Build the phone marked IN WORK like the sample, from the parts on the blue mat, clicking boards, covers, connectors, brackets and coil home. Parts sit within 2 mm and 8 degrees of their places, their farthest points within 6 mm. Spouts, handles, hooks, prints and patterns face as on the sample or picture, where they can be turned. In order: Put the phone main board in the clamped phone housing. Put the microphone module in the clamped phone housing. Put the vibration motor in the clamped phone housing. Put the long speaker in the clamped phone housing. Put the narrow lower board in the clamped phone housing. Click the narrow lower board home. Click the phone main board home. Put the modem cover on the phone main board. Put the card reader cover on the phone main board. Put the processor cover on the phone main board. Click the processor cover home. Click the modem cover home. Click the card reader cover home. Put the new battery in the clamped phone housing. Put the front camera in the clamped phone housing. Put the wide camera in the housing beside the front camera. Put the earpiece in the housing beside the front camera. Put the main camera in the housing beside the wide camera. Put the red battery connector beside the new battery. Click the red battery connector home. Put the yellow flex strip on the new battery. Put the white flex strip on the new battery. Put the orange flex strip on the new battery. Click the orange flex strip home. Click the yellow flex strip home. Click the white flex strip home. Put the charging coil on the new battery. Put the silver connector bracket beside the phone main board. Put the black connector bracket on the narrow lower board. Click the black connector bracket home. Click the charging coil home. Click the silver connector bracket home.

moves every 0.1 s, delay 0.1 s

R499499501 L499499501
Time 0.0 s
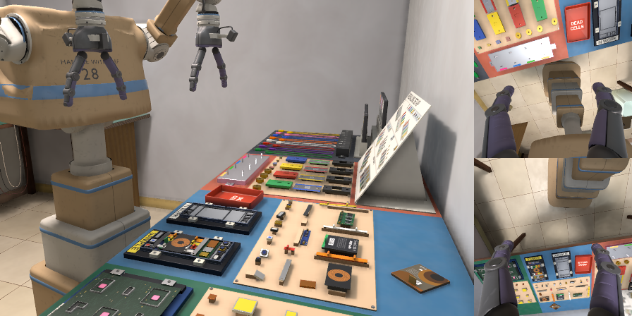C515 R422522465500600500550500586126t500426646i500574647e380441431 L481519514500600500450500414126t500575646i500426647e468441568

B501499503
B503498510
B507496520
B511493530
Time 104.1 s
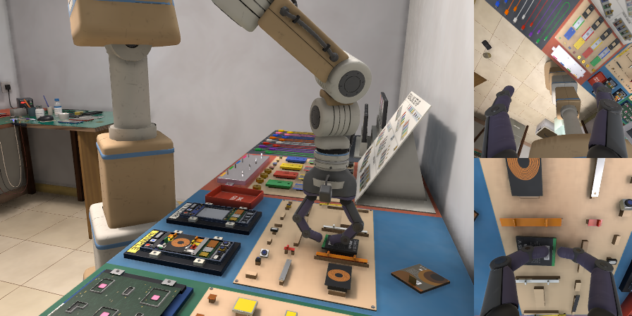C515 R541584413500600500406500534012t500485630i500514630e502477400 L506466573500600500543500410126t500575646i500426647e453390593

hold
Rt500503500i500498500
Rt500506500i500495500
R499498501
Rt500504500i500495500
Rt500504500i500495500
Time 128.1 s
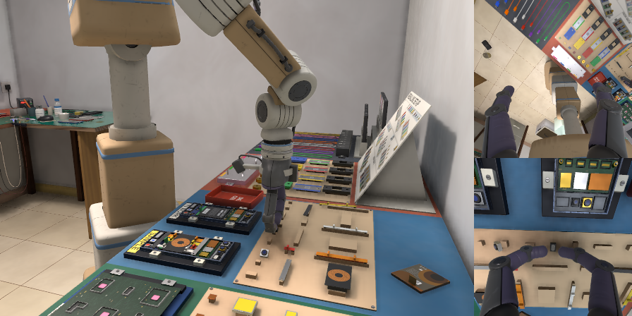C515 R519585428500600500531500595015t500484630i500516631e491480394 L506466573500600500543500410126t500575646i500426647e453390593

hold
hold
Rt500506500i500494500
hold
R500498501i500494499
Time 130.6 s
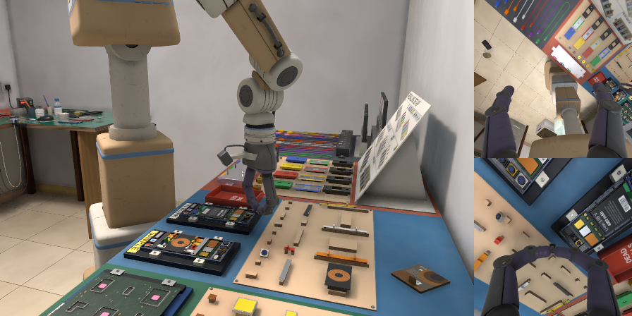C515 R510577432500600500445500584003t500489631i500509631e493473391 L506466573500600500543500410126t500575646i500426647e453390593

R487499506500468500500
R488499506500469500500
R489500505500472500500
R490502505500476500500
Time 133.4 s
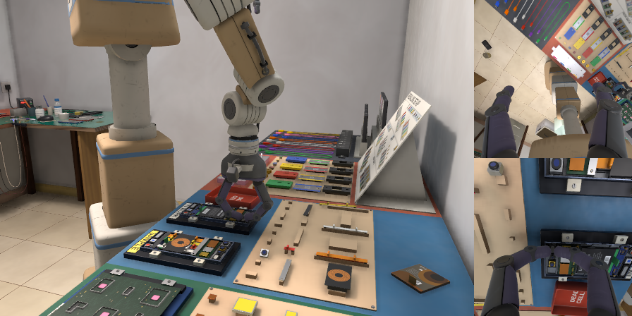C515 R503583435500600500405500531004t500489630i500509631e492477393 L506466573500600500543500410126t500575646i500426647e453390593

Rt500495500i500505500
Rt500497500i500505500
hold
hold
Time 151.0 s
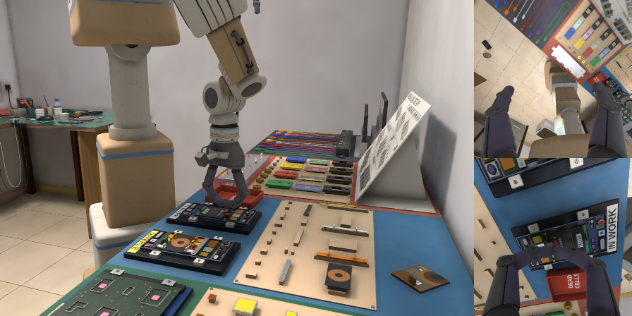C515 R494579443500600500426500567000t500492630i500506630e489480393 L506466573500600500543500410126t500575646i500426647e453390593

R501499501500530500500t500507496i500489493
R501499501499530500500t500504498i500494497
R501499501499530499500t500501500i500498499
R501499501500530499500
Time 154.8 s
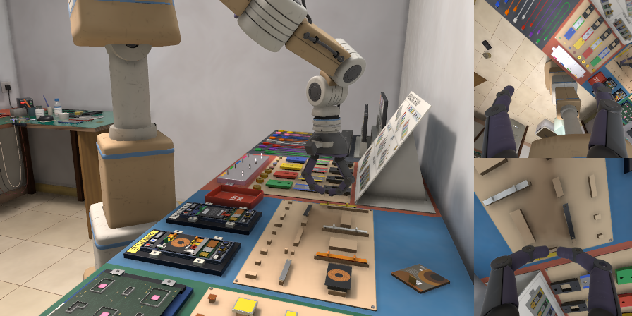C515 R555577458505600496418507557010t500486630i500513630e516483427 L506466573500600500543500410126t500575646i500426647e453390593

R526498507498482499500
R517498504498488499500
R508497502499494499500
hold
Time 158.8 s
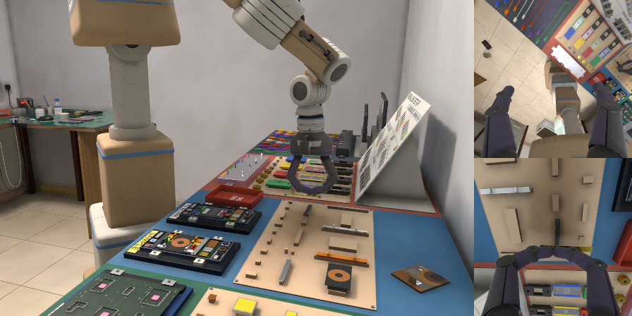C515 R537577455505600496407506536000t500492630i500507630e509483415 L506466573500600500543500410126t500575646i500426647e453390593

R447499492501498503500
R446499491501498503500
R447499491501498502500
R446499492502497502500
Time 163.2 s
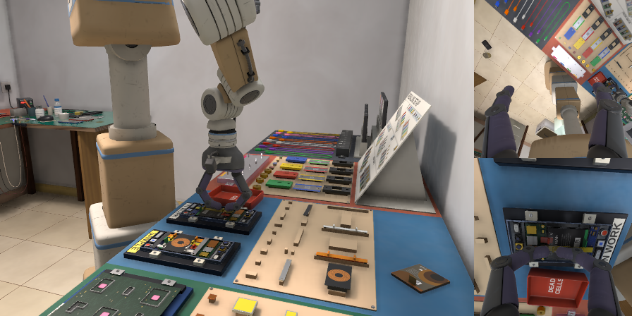C515 R492582447500600500405500530009t500487630i500512631e492483397 L506466573500600500543500410126t500575646i500426647e453390593

R506484498
R520486493
R535490489
R545495486
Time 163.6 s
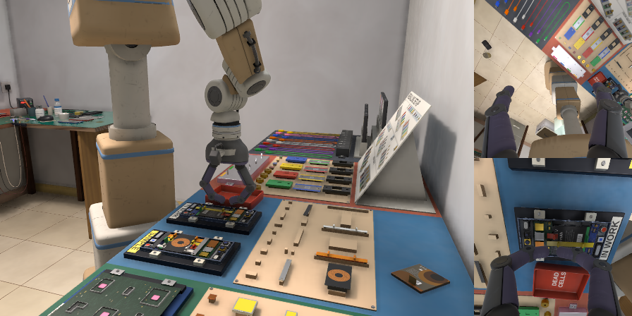C515 R498578445500600500405500530009t500487630i500513631e496478396 L506466573500600500543500410126t500575646i500426647e453390592

R551497484
R550498484
R552498483
R551498484
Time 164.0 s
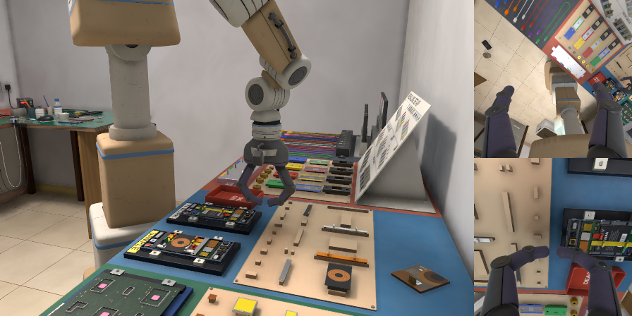C515 R520577438500600500405500530009t500487630i500513631e502475398 L506466573500600500543500410126t500575646i500426647e453390593

R551498485
R552498484
R551497484
R546498485
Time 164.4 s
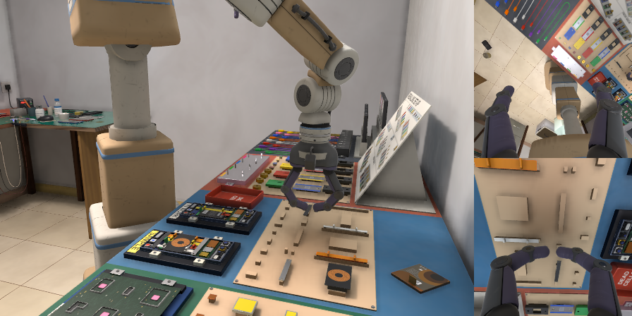C515 R543577432499600500405499530009t500487630i500513631e509476406 L506466573500600500543500410126t500575646i500426647e453390593

R537498487
R527498491
R517497494
R507498497
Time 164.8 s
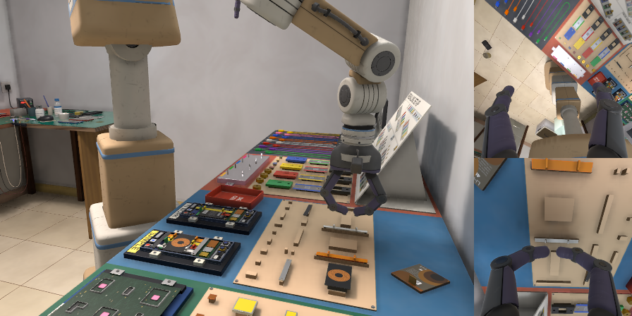C515 R558577427499600501405499530009t500487630i500513631e516476415 L506466573500600500543500410126t500575646i500426647e453390593

hold
hold
hold
hold
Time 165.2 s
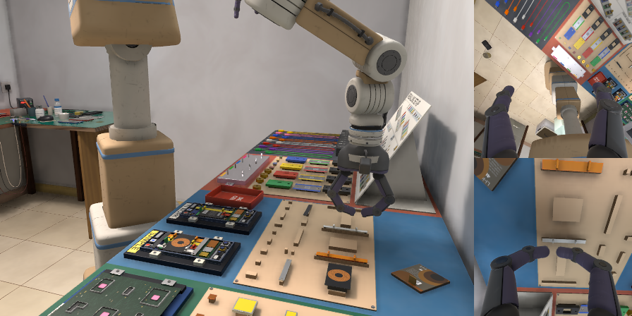C515 R560577427500600500405500530009t500487630i500513631e516476416 L506466573500600500543500410126t500575646i500426647e453390593

R498506500
R498513500
R498515501
R499513501500501499500
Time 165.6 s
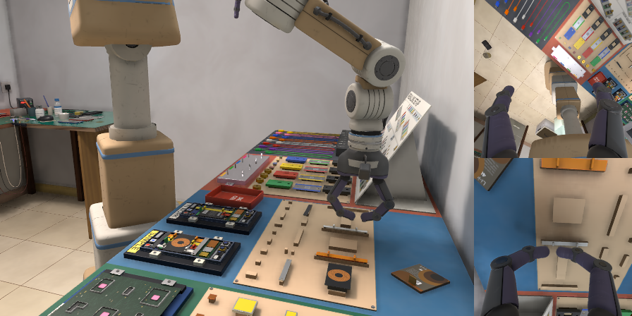C515 R560581426500600500405500530009t500487630i500513631e517478420 L506466573500600500543500410126t500575646i500426647e453390593

R498507501
hold
hold
hold
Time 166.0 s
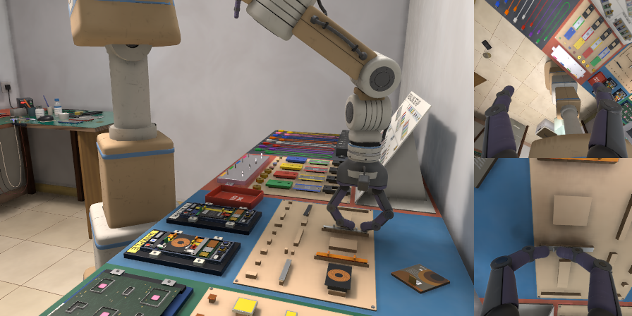C515 R560584427500600500405500531009t500487630i500513631e517479423 L506466573500600500543500410126t500575646i500426647e453390593

hold
hold
R497497501
R496497501
hold
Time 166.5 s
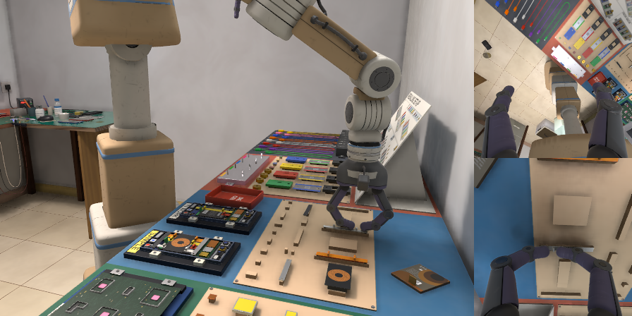C515 R560584427500600500405500531009t500487630i500513631e517479422 L506466573500600500543500410126t500575646i500426647e453390593

hold
R498497500
hold
Rt500506500i500495500
hold
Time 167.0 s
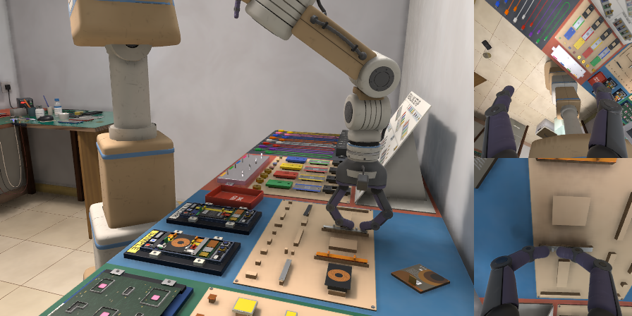C515 R559584427500600500405500531007t500488630i500512631e517479422 L506466573500600500543500410126t500575646i500426647e453390593

Rt500505500i500495500
Rt500504500i500495500
Rt500499500i500499499
Rt500501498i500496497
Ri500495496
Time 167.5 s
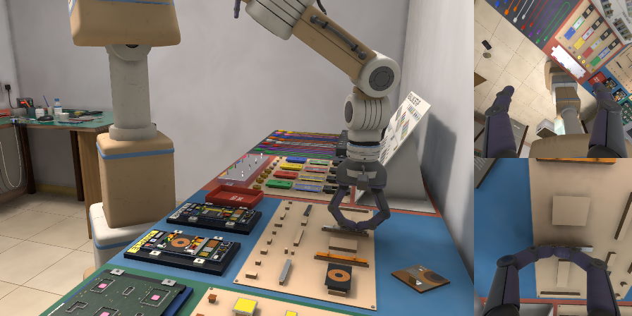C515 R559584427500600500405500531000t500492630i500507631e517479422 L506466573500600500543500410126t500575646i500426647e453390593

Rt500503498i500495497
Ri500495498
R497493501
R497486501
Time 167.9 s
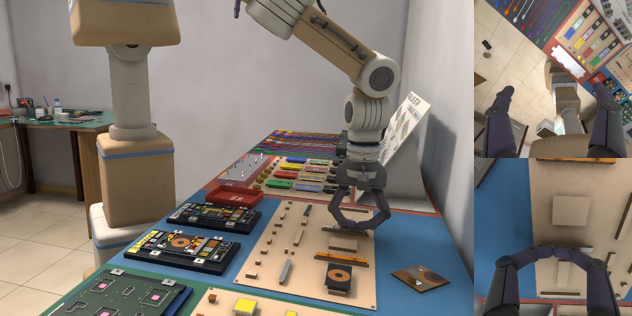C515 R559584427500600500405500531000t500492630i500507630e517479421 L506466573500600500543500410126t500575646i500426647e453390593

R490483502
R479482505
R465486507
R456491509
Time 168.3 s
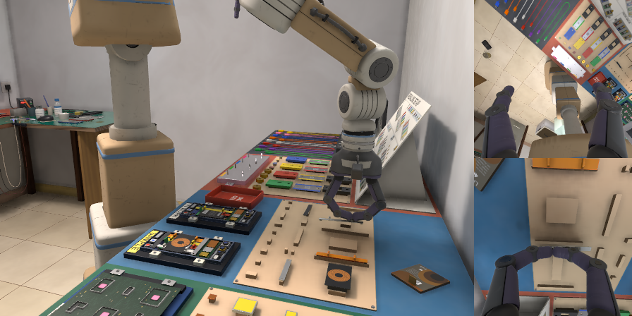C515 R554578428501600500405501531000t500492630i500507630e511476408 L506466573500600500543500410126t500575646i500426647e453390593

R449496511
R447498512
R448498512
R449498512
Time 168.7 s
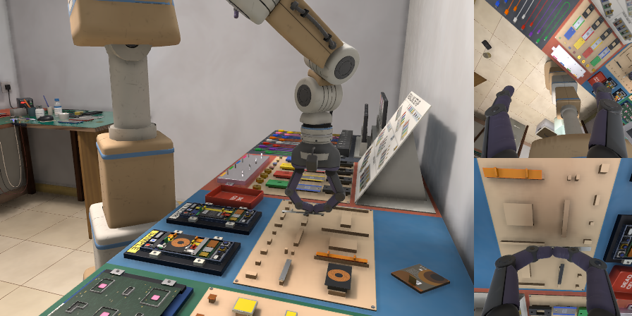C515 R533577432501600500405501531000t500492630i500507630e503474398 L506466573500600500543500410126t500575646i500426647e453390593

R448499511
R448499511
R448499511
R448499512
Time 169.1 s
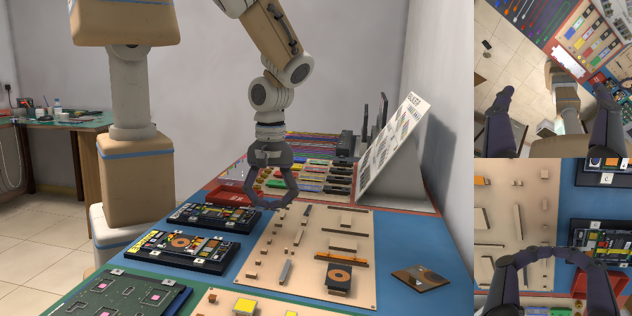C515 R511577436501600500405501531000t500492630i500507630e497473393 L506466573500600500543500410126t500575646i500426647e453390593

R452499511
R459500509
R469503507
R482508504
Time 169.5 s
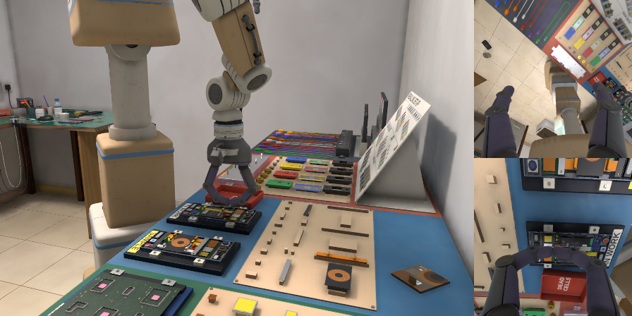C515 R492577440501600500405501531000t500492630i500507630e491476392 L506466573500600500543500410126t500575646i500426647e453390593

R493508501
hold
hold
hold
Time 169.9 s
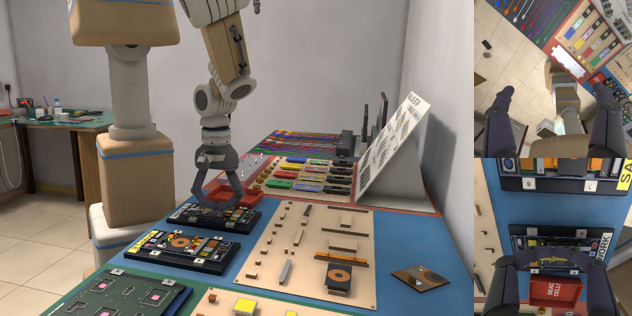C515 R490580440500600500405500531000t500492630i500507630e490477392 L506466573500600500543500410126t500575646i500426647e453390592

hold
hold
R500499500
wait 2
R499499501
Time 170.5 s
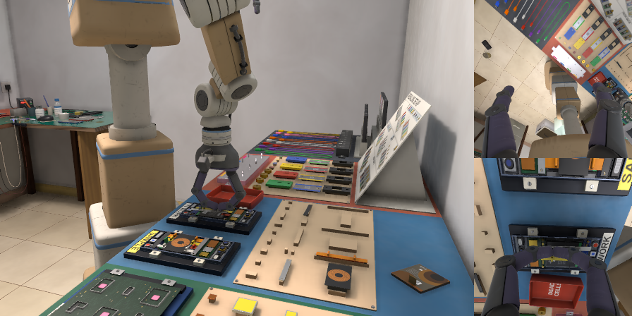C515 R490580440500600500405500531000t500492630i500507630e490477392 L506466573500600500543500410126t500575646i500426647e453390593

hold
hold
R499500500
R499502500
R498503501
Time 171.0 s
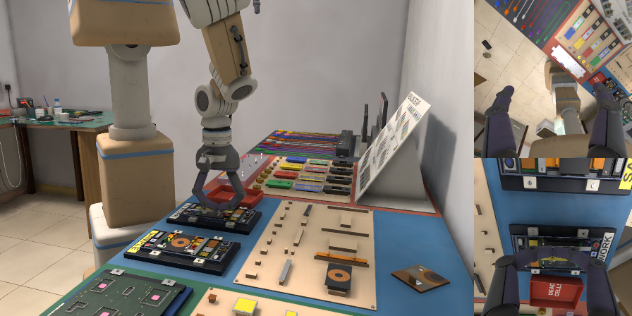C515 R490581440500600500405500531000t500492630i500507630e490478392 L506466573500600500543500410126t500575646i500426647e453390593

R498503501
R499502500500500500500
R499502500
hold
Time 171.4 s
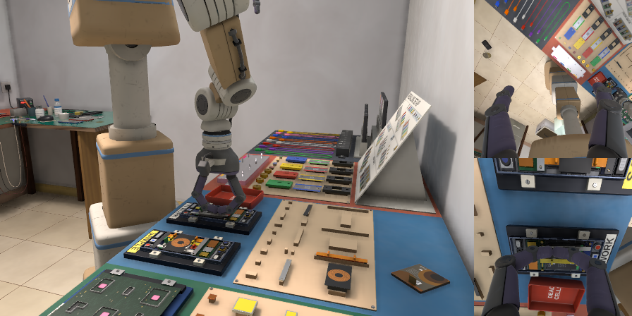C515 R490582440500600500405500531000t500492630i500507630e490479393 L506466573500600500543500410126t500575646i500426647e453390593

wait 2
Rt500501499i500497498
Rt500499500i500499500
Rt500498500i500502500
Rt500495500i500506500
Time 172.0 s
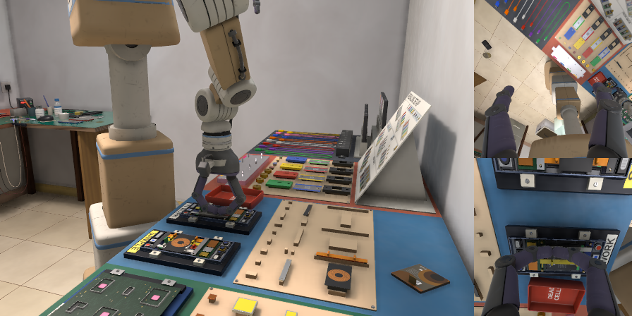C515 R490582440500600500405500531000t500491630i500506630e490479393 L506466573500600500543500410126t500575646i500426647e453390593

hold
hold
hold
hold
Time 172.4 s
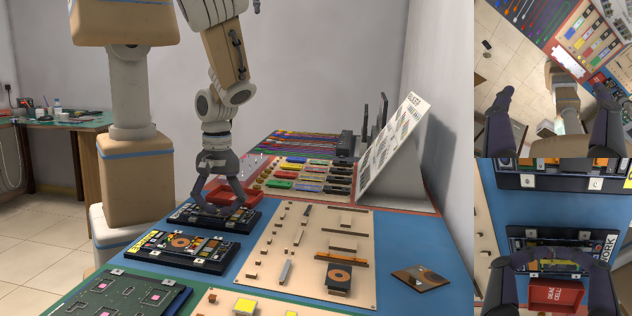C515 R490582440500600500405500531009t500487630i500512630e490479393 L506466573500600500543500410126t500575646i500426647e453390593

R499495500i500501500
R500489500
R506486496
R517487487
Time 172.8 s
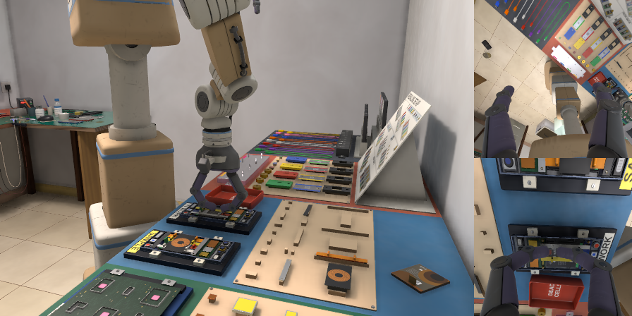C515 R491579440500600500405500531010t500486630i500513630e491476392 L506466573500600500543500410126t500575646i500426647e453390593

R527491480
R536495474
R540497472
R541497471
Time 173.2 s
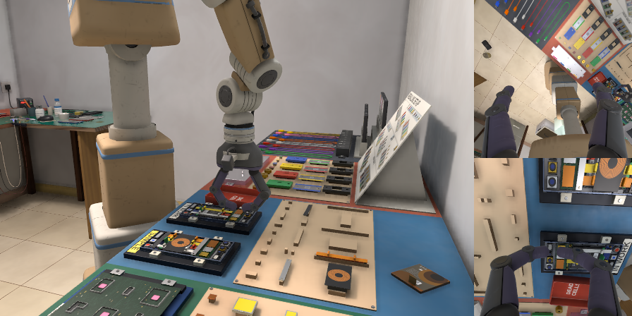C515 R506577429500600500405500531010t500486630i500513630e495469389 L506466573500600500543500410126t500575646i500426647e453390593

R540498471
R540498471
R540498471
R540498471
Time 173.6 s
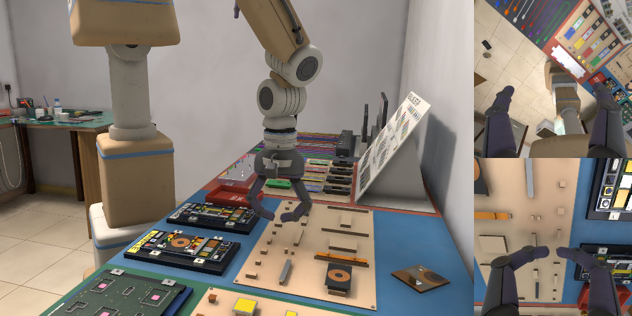C515 R524577417500600500405500531010t500486630i500513630e498466390 L506466573500600500543500410126t500575646i500426647e453390593

R540498471
R540498471
R537498473
R532498477
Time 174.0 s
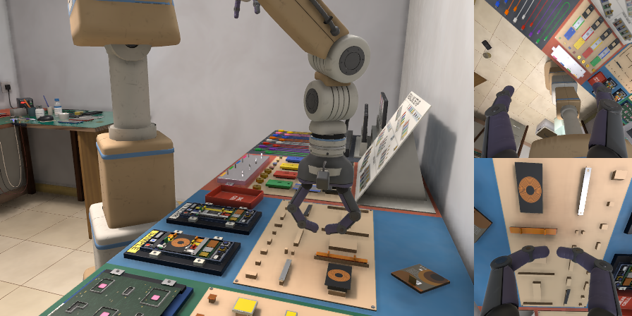C515 R542577405500600501405499531010t500486630i500513630e503469395 L506466573500600500543500410126t500575646i500426647e453390593

R525497482
R517497487
R509498492
hold
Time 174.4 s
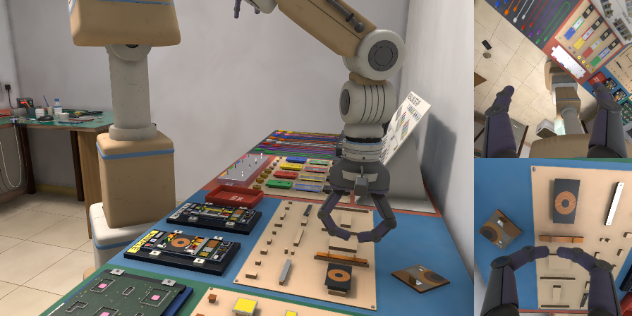C515 R550577399500600501405500531010t500486630i500513630e508471401 L506466573500600500543500410126t500575646i500426647e453390593

hold
hold
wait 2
R498497500
hold
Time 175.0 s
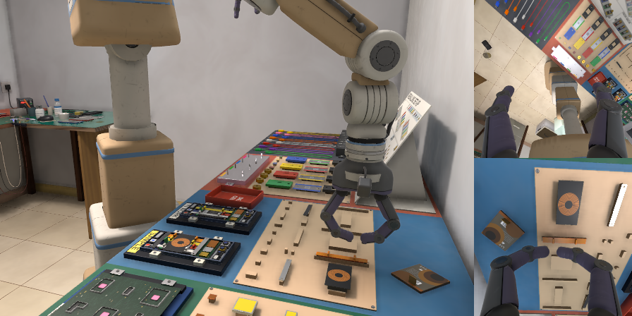C515 R551577399500600500405500531010t500486630i500513630e508471401 L506466573500600500543500410126t500575646i500426647e453390593

hold
hold
R498506501
R498514501
R497516501
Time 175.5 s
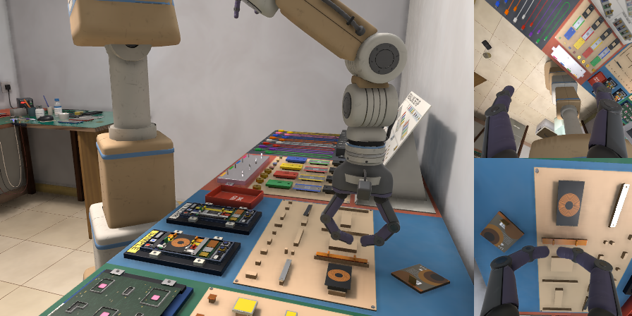C515 R551580399500600500405500531010t500486630i500513630e509474404 L506466573500600500543500410126t500575646i500426647e453390593

R498513501
R498506501
hold
R497498500
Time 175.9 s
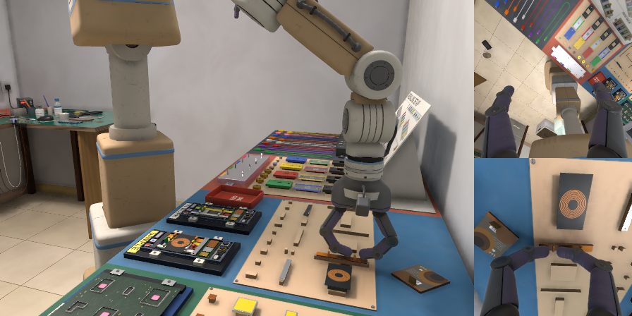C515 R551584399500600500405500531010t500486630i500513630e511477408 L506466573500600500543500410126t500575646i500426647e453390593

hold
hold
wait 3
R497497502
hold
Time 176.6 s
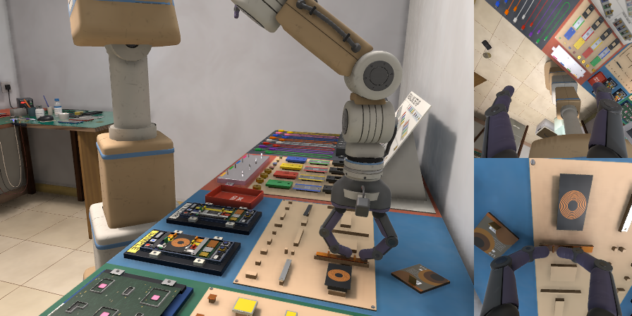C515 R551584399500600500405500531010t500486630i500513630e510477408 L506466573500600500543500410126t500575646i500426647e453390593

hold
hold
Rt500505500i500495500
hold
Ri500495500
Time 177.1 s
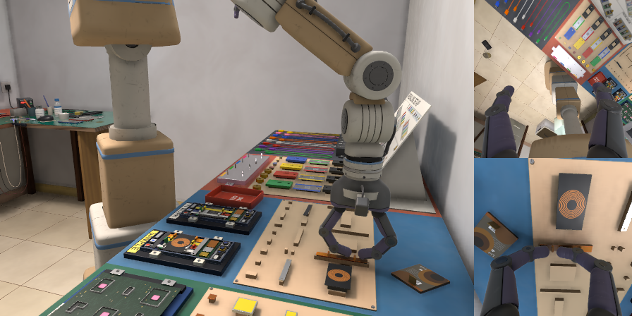C515 R550584399500600500405500531006t500489630i500511631e510477408 L506466573500600500543500410126t500575646i500426647e453390593

Rt500504500i500495500
Ri500495500
Rt500503500
Rt500500499i500498498
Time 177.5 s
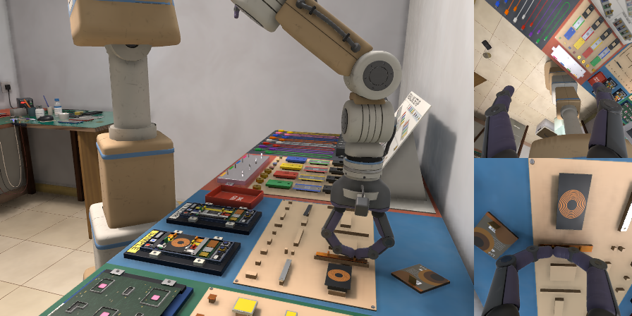C515 R550584399500600500405500531000t500492631i500507631e510477408 L506466573500600500543500410126t500575646i500426647e453390593

Rt500502497i500495496
hold
Rt500503498i500494497
hold
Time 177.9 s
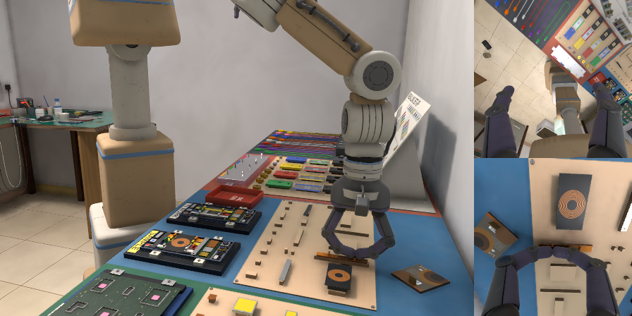C515 R551584399500600500405500531000t500492630i500507630e510477408 L506466573500600500543500410126t500575646i500426647e453390593

R497494501
R497486501t500504498i500495497
R491482506
R480482516
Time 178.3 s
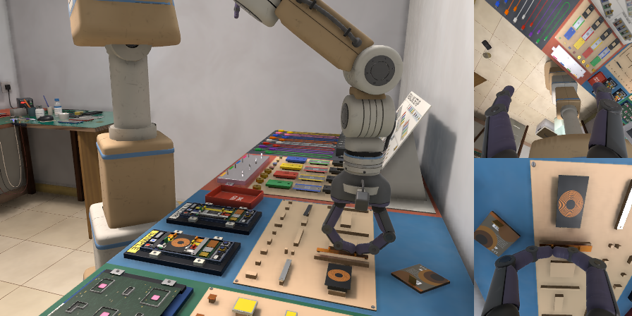C515 R549580400500600500405500531000t500492630i500506631e508473402 L506466573500600500543500410126t500575646i500426647e453390593

R470486526
R462491534
R459497538
R458499540
